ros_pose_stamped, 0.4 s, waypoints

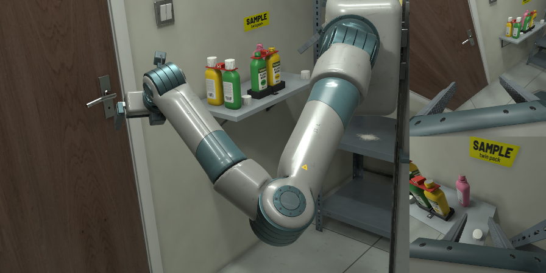R 271 -832 137, 75 -14 -64, -18 -98 -1, 62. L 542 310 240, 48 -66 -58, -84 -52 -11, 128. Base. Camera 53 1425 682, 27 -88 -38, -96 -26 -9
right_pose: {position: {x: 0.2711, y: -0.8320, z: 0.1369}, orientation: {x: 0.903, y: -0.085, z: 0.420, w: 0.035}}
right_gripper: {position: 0.0617}
left_pose: {position: {x: 0.5419, y: 0.3102, z: 0.2405}, orientation: {x: 0.764, y: -0.454, z: 0.423, w: 0.179}}
left_gripper: {position: 0.1280}
base: {forward: 0.0000, left: 0.0000, turn_left: 0.000}

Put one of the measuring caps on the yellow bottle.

right_pose: {position: {x: 0.2641, y: -0.8413, z: 0.0254}, orientation: {x: 0.900, y: -0.116, z: 0.418, w: 0.054}}
left_pose: {position: {x: 0.5422, y: 0.3100, z: 0.2404}, orientation: {x: 0.763, y: -0.454, z: 0.424, w: 0.179}}
base: {forward: 0.0000, left: 0.0001, turn_left: 0.000}
